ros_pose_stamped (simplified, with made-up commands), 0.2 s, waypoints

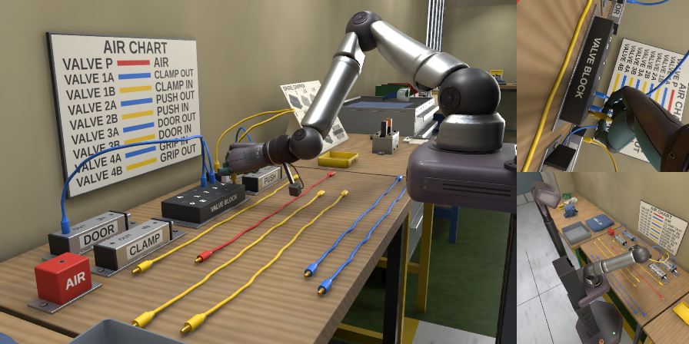R 608 37 78, 73 -53 -43, 61 79 6, 3, tips 18 34 106, 19 58 108, 7 46 62, -10 43 56, -22 42 51. Base. Camera 0 1032 366, 46 -86 -24, -89 -47 -2
pose: {position: {x: 0.6076, y: 0.0368, z: 0.0783}, orientation: {x: 0.288, y: 0.794, z: -0.149, w: 0.515}}
gripper: {position: 0.0030}
thumb: {thumb_x: 0.0177, thumb_y: 0.0338, thumb_z: 0.1060}
index: {index_x: 0.0188, index_y: 0.0579, index_z: 0.1084}
middle: {middle_x: 0.0067, middle_y: 0.0455, middle_z: 0.0622}
ring: {ring_x: -0.0099, ring_y: 0.0432, ring_z: 0.0556}
little: {little_x: -0.0217, little_y: 0.0418, little_z: 0.0508}
base: {forward: 0.0000, left: 0.0000, turn_left: 0.000}

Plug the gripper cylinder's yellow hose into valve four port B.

pose: {position: {x: 0.6077, y: 0.0365, z: 0.0746}, orientation: {x: 0.288, y: 0.793, z: -0.149, w: 0.516}}
gripper: {position: 0.0000}
thumb: {thumb_x: 0.0181, thumb_y: 0.0409, thumb_z: 0.1029}
index: {index_x: 0.0203, index_y: 0.0484, index_z: 0.1031}
middle: {middle_x: 0.0067, middle_y: 0.0450, middle_z: 0.0625}
ring: {ring_x: -0.0103, ring_y: 0.0428, ring_z: 0.0556}
little: {little_x: -0.0213, little_y: 0.0417, little_z: 0.0510}
base: {forward: -0.0001, left: -0.0001, turn_left: 0.000}
